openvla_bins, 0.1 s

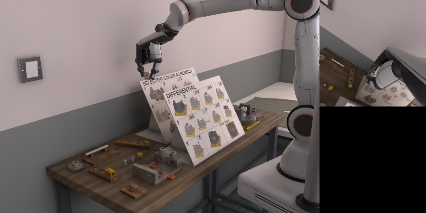R -49 -133 1363, -7 93 35, -76 -28 59, 15, tips 22 42 176, 22 91 177, 9 64 89, -15 60 80, -31 59 72. Base. Camera 1457, -2 -96 -29

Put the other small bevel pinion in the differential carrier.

144 125 138 128 128 128 0 128 128 128 128 128 128 128 128 128 128 128 128 128 128 128 128 128 128
